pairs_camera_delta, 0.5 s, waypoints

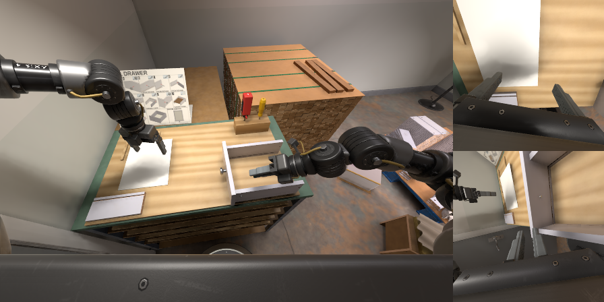R 95 75 505, -80 26 54, 60 34 72, 17. L -307 -5 609, 0 62 79, 99 10 -8, 104. Base. Head 0 52. Camera 1514, 0 -61 -79

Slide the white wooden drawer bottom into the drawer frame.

R: position x=-10 y=+128 z=+2 rotation rx=-7.0 ry=-17.6 rz=+17.8 | L: position x=-70 y=+33 z=+88 rotation rx=+0.4 ry=-8.9 rz=-10.9 | base forward=+0 left=+0 turn_left=+0.0
